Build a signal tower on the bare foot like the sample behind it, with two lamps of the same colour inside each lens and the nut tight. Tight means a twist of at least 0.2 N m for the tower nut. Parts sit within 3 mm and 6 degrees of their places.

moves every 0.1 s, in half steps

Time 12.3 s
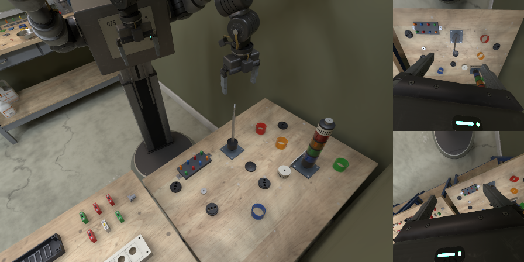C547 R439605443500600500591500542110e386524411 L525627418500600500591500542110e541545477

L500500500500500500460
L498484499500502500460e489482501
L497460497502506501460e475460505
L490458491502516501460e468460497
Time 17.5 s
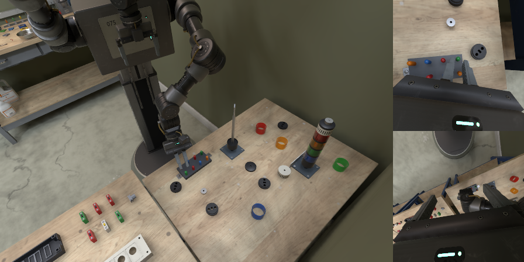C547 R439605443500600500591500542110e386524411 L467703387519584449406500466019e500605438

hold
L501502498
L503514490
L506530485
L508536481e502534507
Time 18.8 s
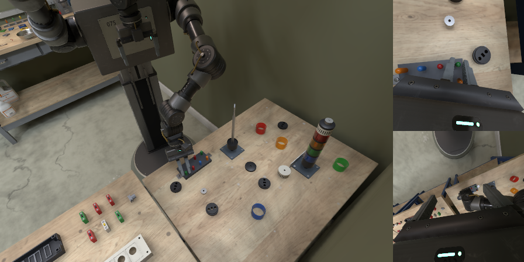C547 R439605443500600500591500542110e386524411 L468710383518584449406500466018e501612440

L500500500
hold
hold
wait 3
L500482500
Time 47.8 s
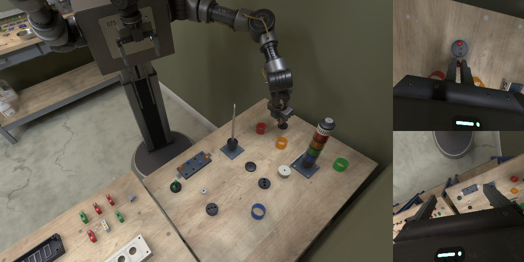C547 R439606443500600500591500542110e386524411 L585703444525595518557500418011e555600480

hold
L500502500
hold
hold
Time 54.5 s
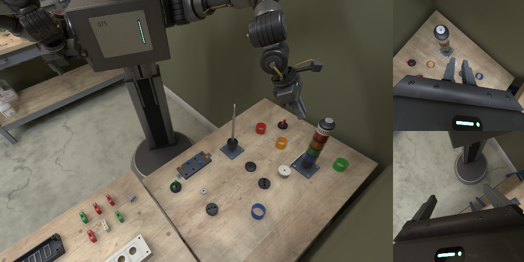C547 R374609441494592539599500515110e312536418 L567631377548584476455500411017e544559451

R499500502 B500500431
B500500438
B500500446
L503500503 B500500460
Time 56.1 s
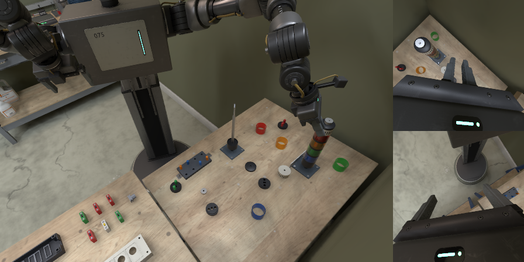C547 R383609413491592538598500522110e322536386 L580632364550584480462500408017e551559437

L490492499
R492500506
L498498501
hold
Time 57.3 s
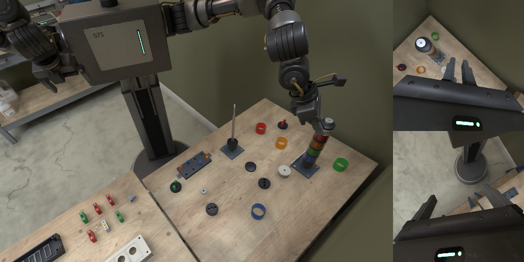C547 R382609414492592538598500522110e321536386 L579631364550584479462500408017e550559436

R498518501e500518500 L499518502e500520500
R498530499e499530502 L499530502e500532500
R500538500e499540502 L500538500e500540500
R502548499e501548498 L501548498e500548500
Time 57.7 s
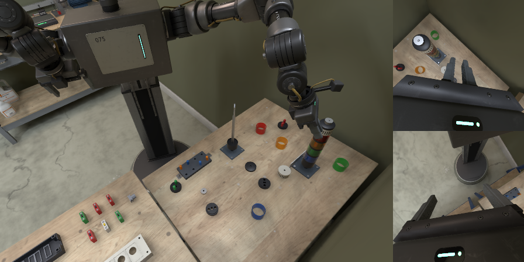C547 R381614414492592538598500522110e321542386 L578636364550584479462500408017e550564436

R500556500e502554494 L501558498e501552498
R500556500e502552494 L500556500e501550498
R500550500e501548498 L499550502e500548500
R500548500e500548500 L498546499e500548500
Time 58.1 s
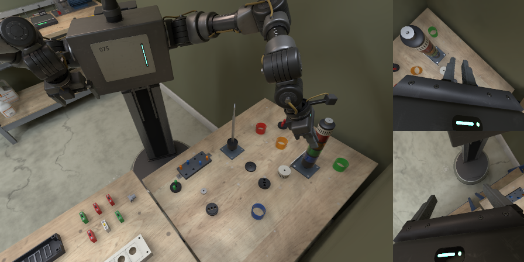C547 R382625414492592538598500522110e322552385 L578647364550584480462500408017e550574436

R499548502e500548500 L499548502e500548500
R499546502e499546502 L500544500e500546500
R500546500e499546502 L500544500e500546500
R500546500e500548500 L500546500e500548500
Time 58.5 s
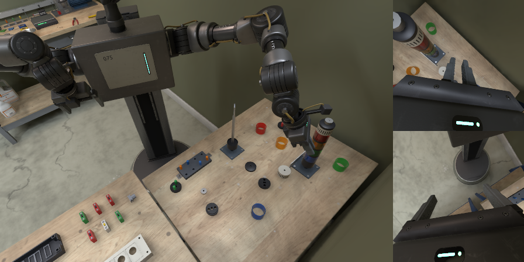C547 R382635414492592538598500522110e322561386 L578656364550584479462500408017e550584436

R500546500e500548500 L500548500e500548500
R500548500e500548500 L500548500e500548500
R500548500e500548500 L500548500e500548500
R500548500e500548500 L500548500e500548500
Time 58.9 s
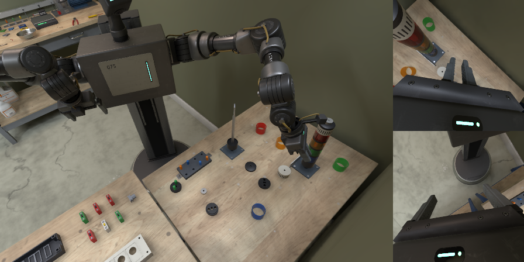C547 R382644414492592538598500522110e322571386 L579666364550584479462500408017e550593436

R498546499e500548500 L500546500e500548500
R498546499e500546500 L499546502e500546500
R500542500e499544502 L500542500e500544500
R499546502e500546500 L500546500e500546500
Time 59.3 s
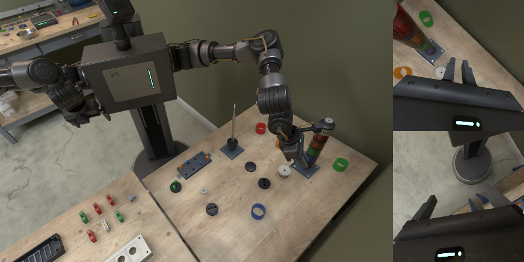C547 R382653413492592538598500522110e322580386 L579675364550584479462500408017e550602436

R499546502e500546500 L500544500e500546500
R500544500e500544500 L500544500e500544500
R500542500e500544500 L500542500e500544500
R500540500e499542502 L499540502e500542500
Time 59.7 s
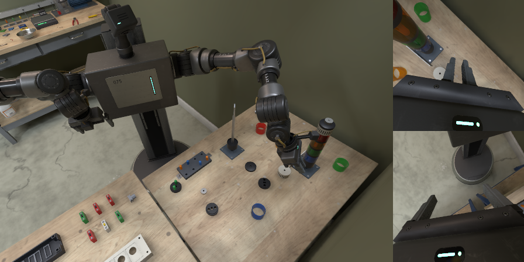C547 R382662414492592538598500522110e322589386 L579684364550584479462500408017e550611436

R500534500e498538506 L499532502e499538502
R500520500e498524506 L500520500e498526501
R499510502 L498510499
hold
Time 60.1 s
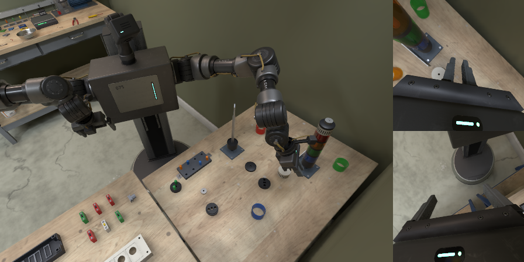C547 R382667414492592538598500522110e321594386 L579689364550584479462500408017e550617436

hold
hold
hold
R500500500
L499488504500502500540
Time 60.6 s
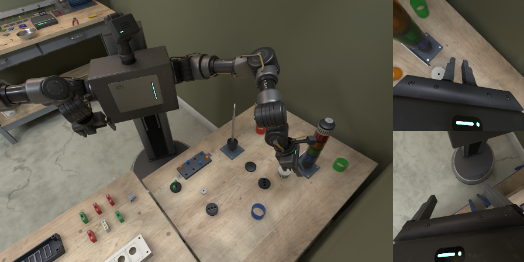C547 R382667414492592538598500522110e321594386 L578689364550584479462500408017e550617436

L496462513499508498540
L491432522497516495540
L487406530496522493540
L484390533496526493527e514444573
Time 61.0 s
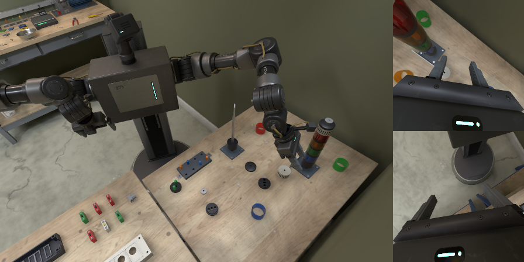C547 R382667414492592538598500522110e321594386 L577674368550582472451500413061e553611444

L483384537496528493500e506436577
L483386537496528493500e504440578
L485384537495526494500e498442579
L489386536495526494500e498450577
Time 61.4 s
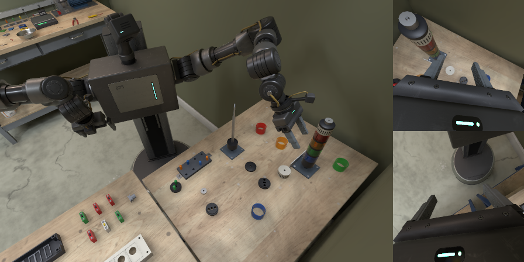C547 R382667414492592538598500522110e321594386 L573652375548578460436500423066e554599459

L497388539495528494500e502466578
L510392543493528494500e512484581
L531400549493528494500e517500582
L554414551493528494500
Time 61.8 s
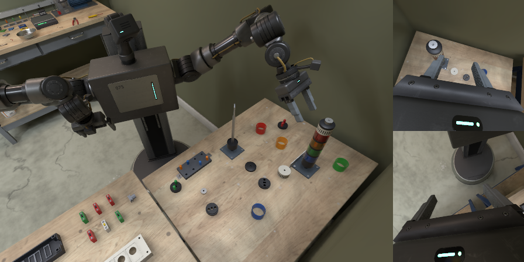C547 R382667414492592538598500522110e321594386 L577631384542574448422500437066e556595475

L576432552493526494500
L592454550495522496500
L603474547495518496500
L608490545495516496500
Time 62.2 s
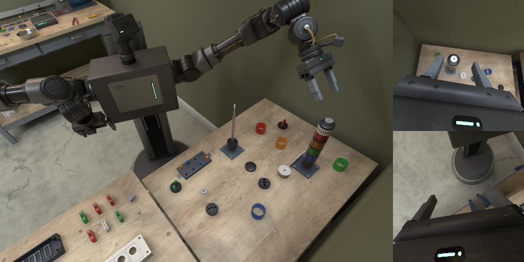C547 R382667414492592538598500522110e321594386 L595622394535571439414499450066e560601486

L611504539497514497500e519540514
L611520535497514497500
L605542525497512497500
L594562513497510497500
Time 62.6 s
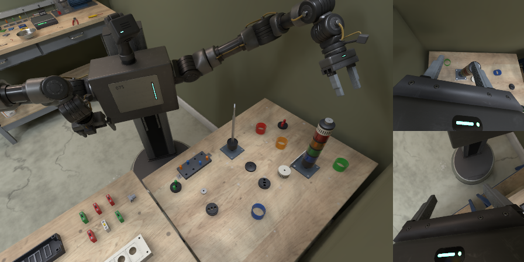C547 R382667414492592538598500522110e321594386 L616627400530569434409499458066e564608488

L580582503499508498500e521554485
L563598492
L543608481499502498500
L529612473
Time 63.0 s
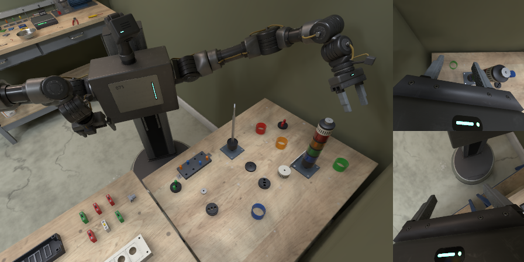C547 R382667414492592538598500522110e321594386 L628647398528568433408500461066e568619486

L517614470
L512616466
L508616465
L508614465
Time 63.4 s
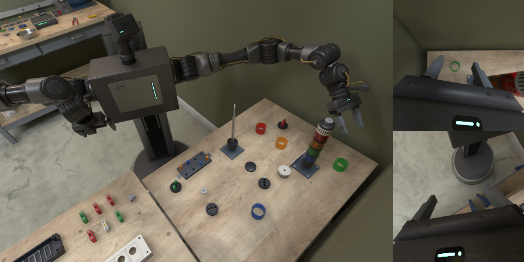C547 R382667414492592538598500522110e321594386 L631670392529568433408500461066e571630485

L508616465
L508614465
L508614465
L508604467
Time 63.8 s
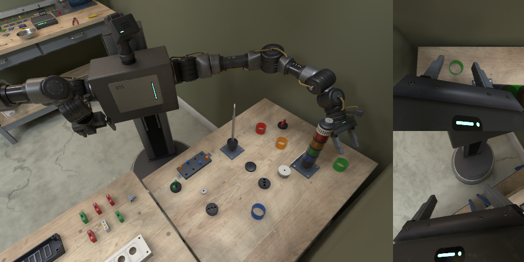C547 R382667414492592538598500522110e321594386 L633692385529568433408500461066e571637480

L506586473
L502558480
L499526489
hold
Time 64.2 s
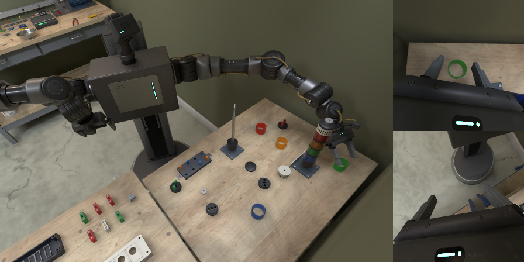C547 R382667414492592538598500522110e321594386 L634702382529568433408500461066e571642474

hold
L498500499
L498502499
L498514501
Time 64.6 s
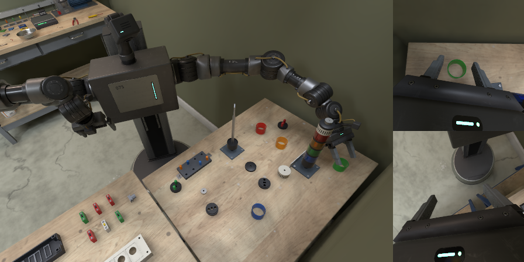C547 R382667414492592538598500522110e321594386 L634703382529568433408500461066e571642474

L498528501
L497542503
L498546501499500502500
L498542501
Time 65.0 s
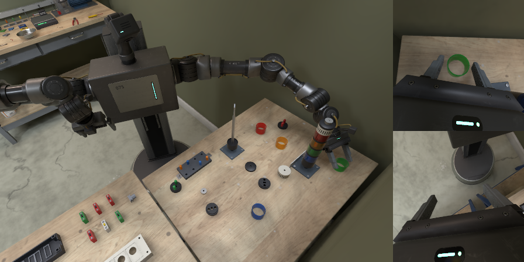C547 R382667414492592538598500522110e321594386 L634711382528568433408500461066e571645474

L498534499
L498520499
hold
hold
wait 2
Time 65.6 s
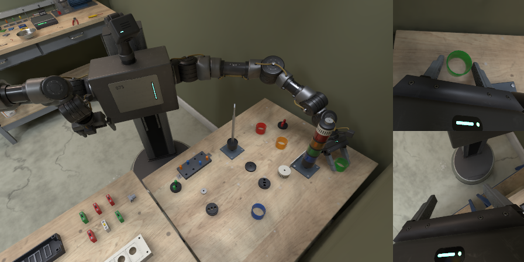C547 R382667414492592538598500522110e321594386 L633714382528568432408499461066e571647473

L499500502500500500480
hold
hold
hold
hold
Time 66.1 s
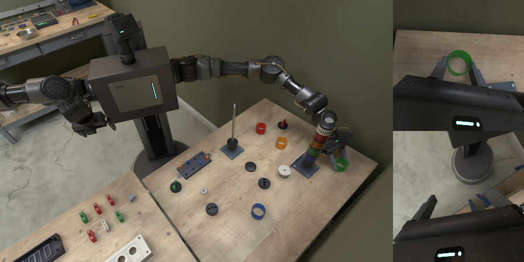C547 R382667414492592538598500522110e321594386 L633714382528568432408499461049e571647473

hold
L500500500500500500496
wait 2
L500472500
L501442498
L501414498500502500500
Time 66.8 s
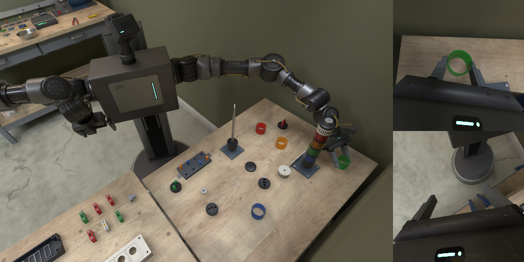C547 R382667414491592538598500522110e321594386 L634707382528568432408499461049e571645474

L498402499500504500500
L498392499500506500500
L498386499502508501500
L498382499502510501500
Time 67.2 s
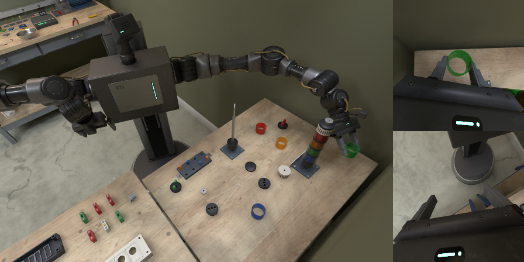C547 R382667414491592538598500522110e321594386 L633686382525568431406499465049e571637475

L494380498500510500500
L488378499500510500500
L480380496500512500500
L470382495500512500500
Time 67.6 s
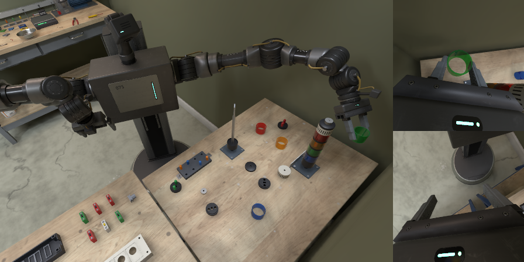C547 R382667414491592538598500522110e321594386 L631662382519568429404499473049e568625470

L460384494501512498500
L447390495501510498500
L439396494500510500500
L426406495502510501500
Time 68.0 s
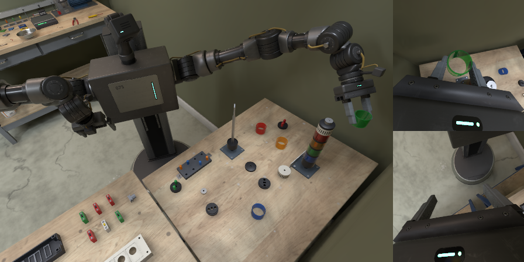C547 R382667414491592538598500522110e321594386 L620641381515568428402500479049e564614469

L413414491502510501500
L402426492500508500500
L394436492499508502500
L390450492499508502500e497484539
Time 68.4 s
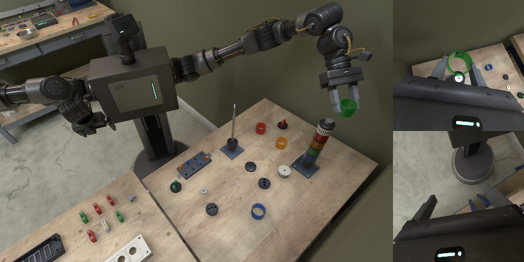C547 R382667414491592538598500522110e321594386 L601627380511568428401500485049e562607474

L384462491e497486532
L382474490500504500500e501494525
L378482489500504500500e500496515
L378490489e498492508
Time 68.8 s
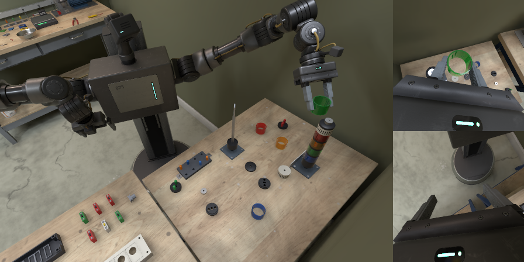C547 R382667414492592538598500522110e321594386 L578622378510568427401501487049e562605480

L378496491499504502500
L376498490499504502500
L376500490
L378500489501504502500
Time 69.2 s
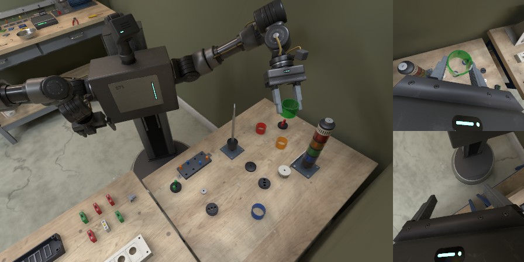C547 R382667414491592538598500522110e321594386 L554621376509568427401500488049e561603479

L384500491
L423502494e486478485
L466502496500502500500e491486495
hold
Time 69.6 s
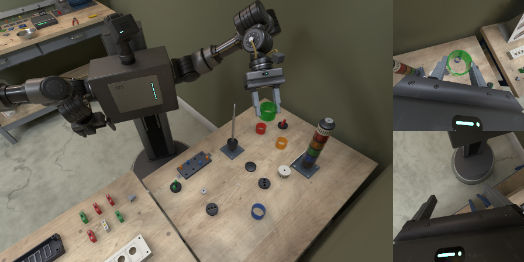C547 R381667414492592538598500522110e321594386 L541621375507568427401500490049e558599476

hold
hold
hold
hold
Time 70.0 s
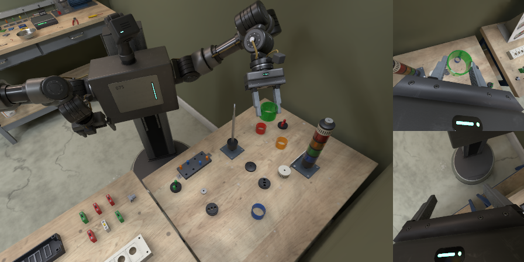C547 R382667414492592538598500522110e321594386 L541621375507568427400500490049e558599476

L498498499
hold
hold
hold
L452498498
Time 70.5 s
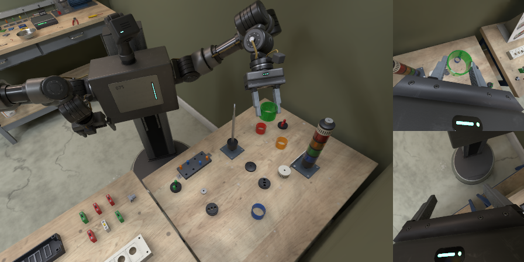C547 R382667414492592538598500522110e321594386 L541621375507568427400500490049e558599476

L408498494500502500500
L376498490
L374498490e456450460
L376500490500502500500e447446459
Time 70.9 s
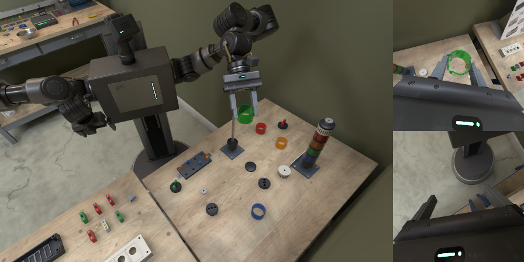C547 R382667414492592538598500522110e321594386 L520621373507568427400500491049e552592469

L379500491e444448458
L379500491502504501500e439450453
L379500491502504501500e433452451
L378504491e427454451
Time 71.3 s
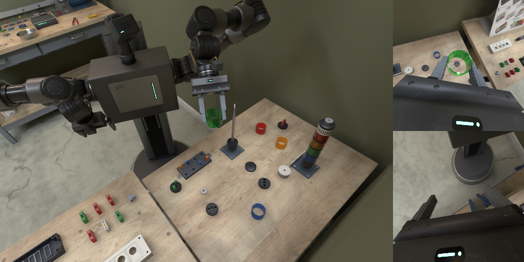C547 R382667414491592538598500522110e321594386 L497621372505568427400500493049e539581460

L379512491e422458448
L381526492499502502500e420466445
L388542492499504502500e423474444
L400562491
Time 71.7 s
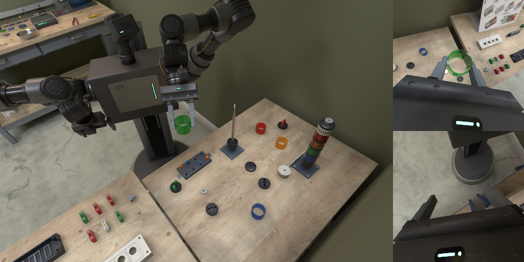C547 R382667414492592538598500522110e321594386 L473626370504568427400500494049e523574449

L412578493
L433594495500502500500
L449604497
L467614499e453528434
